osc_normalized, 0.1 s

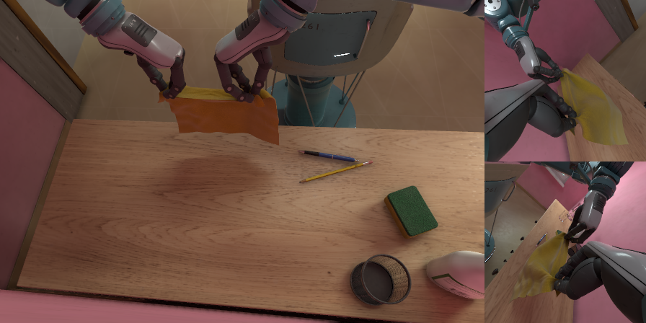R 463 -289 269, 10 -3 -99, 28 96 0, 0, tips 16 32 123, 22 45 124, 5 43 124. L 466 -160 268, 24 5 -97, -21 98 0, 0, tips 15 -34 123, 24 -44 123, 4 -43 123. Camera 794 -104 717, -41 -11 -91, -9 99 -8

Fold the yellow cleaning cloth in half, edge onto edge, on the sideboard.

[0.000, 0.000, 0.000, 0.000, 0.000, 0.000, 1.00, 0.000, 0.000, 0.000, 0.000, 0.000, 0.000, 0.000, 0.000, 0.000, 0.000, 0.000, 0.000, 0.000, 0.000, 0.000, 1.00, 0.000, 0.000, 0.000, 0.000, 0.000, 0.000, 0.000, 0.000, 0.000]
